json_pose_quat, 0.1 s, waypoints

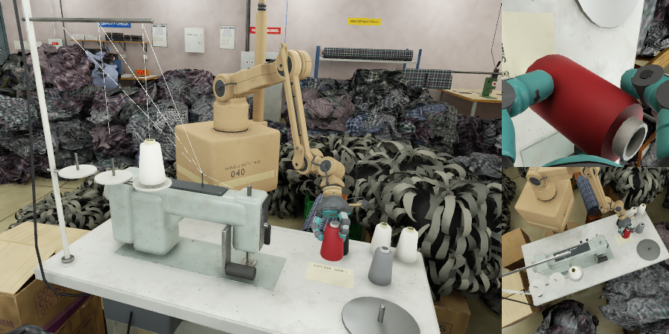R 691 -53 905, 52 -39 -76, 3 -88 47, 63, tips 0 -40 119, 37 21 119, -37 22 119. Camera 1302 -861 1458, -75 58 -33, 60 80 3
{"arm": {"position": [0.691, -0.053, 0.905], "rotation": [0.232, 0.935, 0.080, 0.258], "gripper": 0.063, "thumb": [0.000, -0.040, 0.119], "index": [0.037, 0.021, 0.119], "middle": [-0.037, 0.022, 0.119]}}

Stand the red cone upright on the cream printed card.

{"arm": {"position": [0.691, -0.053, 0.877], "gripper": 0.048, "thumb": [0.000, -0.035, 0.117], "index": [0.030, 0.022, 0.117], "middle": [-0.028, 0.015, 0.116]}}
